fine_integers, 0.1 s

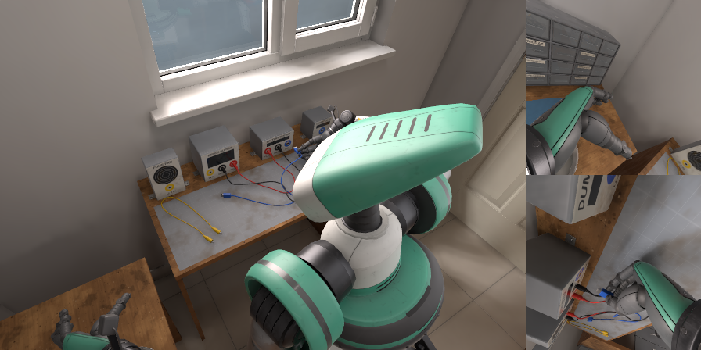R 527 -335 820, 41 89 -17, -4 -17 -98, 2, tips 15 37 124, 22 55 126, 3 54 126, -13 48 122, -28 49 109. L 346 484 1005, 80 -38 -46, -41 -91 5, 96, tips 15 12 123, 21 -106 124, 4 -106 125, -13 -107 122, -28 -104 102. Base. Camera -48 397 1648, 51 -47 -73, -67 -75 2
52745,-33465,81964,-17225,3460,-3430,236,1527,3695,12383,2210,5498,12614,280,5366,12639,-1282,4794,12205,-2789,4918,10940,34561,48386,100525,24348,-4813,14641,9600,1504,1196,12310,2111,-10564,12424,395,-10617,12530,-1256,-10691,12154,-2814,-10437,10222,0,0,0

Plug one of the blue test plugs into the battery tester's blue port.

52978,-33558,81786,-17256,3463,-3346,24,1825,6413,11170,1980,3790,11890,488,4395,12149,-1252,4726,12146,-2771,4980,10936,34565,48389,100520,24346,-4811,14641,9600,1503,1195,12310,2112,-10562,12425,395,-10616,12531,-1257,-10692,12153,-2815,-10436,10223,-2,2,0
